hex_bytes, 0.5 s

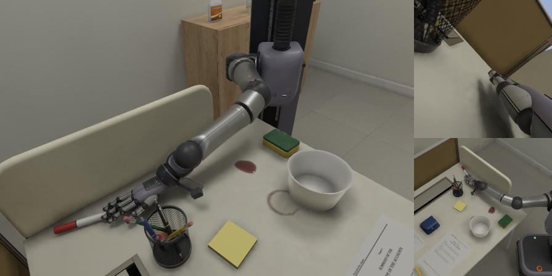R -196 543 378, -31 93 -22, -82 -37 -43, 25, tips 46 87 63, 22 120 82, 4 129 86, -16 123 80. Camera 1262, -3 61 79, 100 5 0

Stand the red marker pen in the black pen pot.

80C77D7CE800800800B448008008008008008008008008008177DD81F
